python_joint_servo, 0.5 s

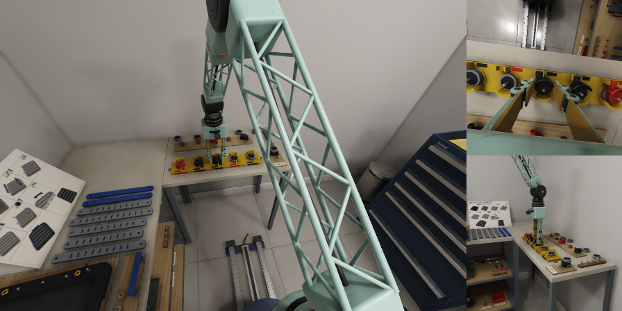R joints -11 49 98 0 33 12, 829 160 62, 0 0 -100, 1 100 0, 51. Torso joints 145. Base. Camera 62 196 780, 72 -13 -68, -17 -99 0
arm.servo_j([-0.196, 0.850, 1.707, 0.005, 0.583, 0.202])
arm.gripper.move(0.051)
torso.move(0.145)
base.move(0.000, 0.000, 0.000)

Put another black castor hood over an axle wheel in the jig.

arm.servo_j([-0.196, 0.851, 1.708, 0.004, 0.581, 0.203])
arm.gripper.move(0.067)
